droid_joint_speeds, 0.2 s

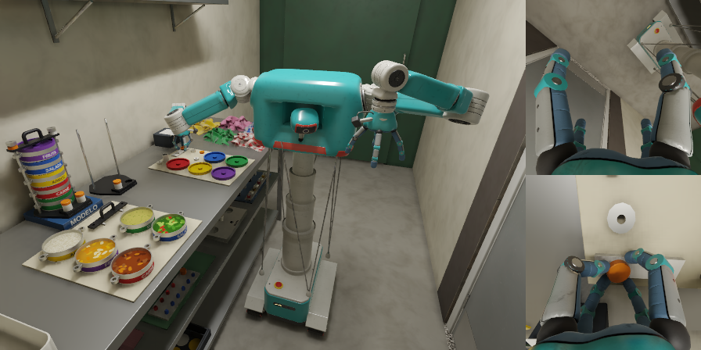R joints 39 55 145 93 -65 -86 -107, -81 -694 29, -1 -1 -100, 70 -71 0, 30, tips 0 -15 119, 29 0 124, 0 29 124, -14 0 119. L joints 79 69 -48 110 -76 108 -28, 407 278 340, 0 0 -100, 0 -100 0, 126, tips 0 73 123, 73 0 123, 0 -73 123, -73 0 123. Torso joints 479. Base. Camera 1259 234 696, -83 -29 -47, -32 95 0

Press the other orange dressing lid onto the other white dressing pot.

[-0.03, -0.05, -0.04, 0.02, 0.05, -0.05, 0.02, 0.63, 0.000, -0.049, 0.013, 0.056, 0.000, 0.021, 0.000, 0.058, 0.021, -0.066, 0.000, 0.019, -0.01, 0.01, 0.00, 0.00, 0.00, -0.01, -0.01, 0.00, 0.000, 0.000, 0.000, 0.000, 0.000, 0.000, 0.000, 0.000, 0.000, 0.000, 0.000, 0.000, 0.002, 0.000, 0.000, 0.00]
